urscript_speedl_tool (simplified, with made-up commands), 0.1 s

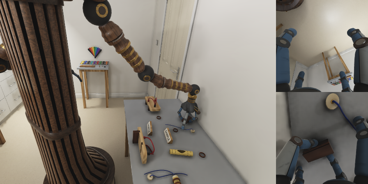R 454 738 995, 0 100 0, -87 0 48, 46, tips 0 -31 177, 124 0 173, 0 34 177, -123 0 175. L -628 593 1292, -7 94 34, -91 8 -41, 195, tips 0 110 179, 110 0 179, 0 -110 179, -110 0 179. Base. Camera 757, 3 45 89, 100 -6 0

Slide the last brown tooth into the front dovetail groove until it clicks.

right: speedl(in_tool([0.000, 0.005, -0.003, 0.00, 0.00, 0.00]), a=5)
right: rq_move(214)
right: set_thumb([0.000, 0.000, 0.000])
right: set_index([-0.017, 0.000, 0.006])
right: set_middle([0.000, 0.000, 0.000])
right: set_ring([0.000, 0.000, 0.000])
left: speedl(in_tool([0.000, 0.000, 0.000, 0.00, 0.00, 0.00]), a=5)
left: rq_move(0)
left: set_thumb([0.000, 0.000, 0.000])
left: set_index([0.000, 0.000, 0.000])
left: set_middle([0.000, 0.000, 0.000])
left: set_ring([0.000, 0.000, 0.000])
set_base([0.000, 0.000, 0.00])
